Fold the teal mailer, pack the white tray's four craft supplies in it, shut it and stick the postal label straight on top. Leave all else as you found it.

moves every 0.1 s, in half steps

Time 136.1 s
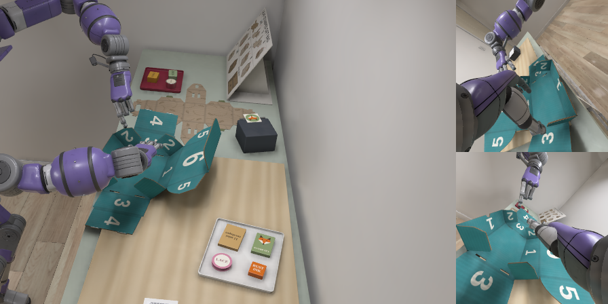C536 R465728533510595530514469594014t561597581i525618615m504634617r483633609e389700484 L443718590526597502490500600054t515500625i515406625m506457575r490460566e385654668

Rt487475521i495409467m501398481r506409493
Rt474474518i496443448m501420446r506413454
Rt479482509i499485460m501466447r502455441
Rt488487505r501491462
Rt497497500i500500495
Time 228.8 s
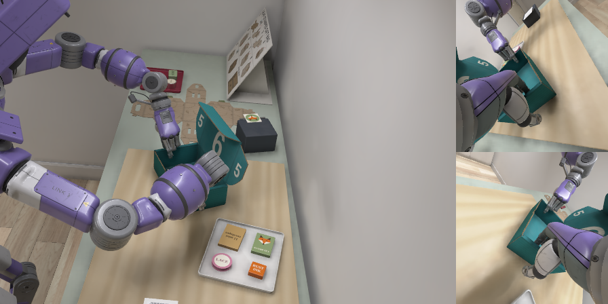C536 R505742522516599504460502591025t515519624i515574625m506544574r490540566e460699448 L478742581513599509460497591025t515481624i515426625m506457575r490459566e395679617

hold
hold
R500500500500500500500 L500500500500500500500
Le498512499
Rm501500501 Le496530499
Li500509499e492542498
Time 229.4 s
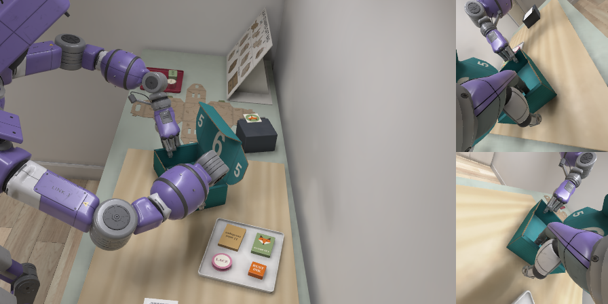C536 R505742522515599505460502591024t515519624i515573625m506543574r490540566e460699448 L478742581513599509460497591024t515481624i515428625m506457575r490459566e394682617

L499502504e493546496
Ri500492499 Le494546492
Li501508499e495548490
Le496546486
Ri501493498 Li501507499e497546484
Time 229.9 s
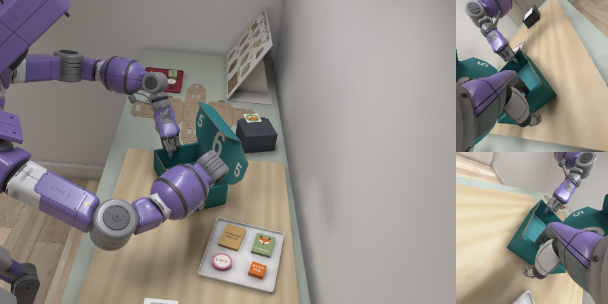C536 R505742522515599505460502591024t515519624i514573625m507543575r490540566e460699448 L478742581513599509460497592023t515481624i515428625m506457574r490459566e393693615

Rm499500500
Ri501493499 Li500506499
hold
Ri501494499
Li501505499
Rt500497500i501497499m500500499 Lt500502500i501503499
R498500506t500492500i500503500 L504498495t500508500i500496500
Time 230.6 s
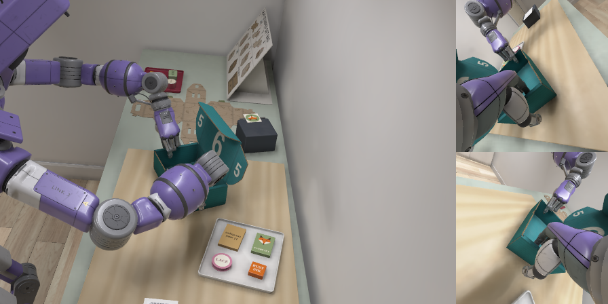C536 R505742522516599505460502591025t515519624i515574625m506543575r490540566e460699448 L478742581513599509460497591024t515481624i515427625m506457574r490459566e393697614

R493496515t500492500i500505500 L506496487t500508500i500493500
R492490520i500506500 L510490482i500492500
R493482517i500506500 L507480483i500494500
R494458505i500505500 L500456492
R497436495501498498500 L493436502501500498500i500498500
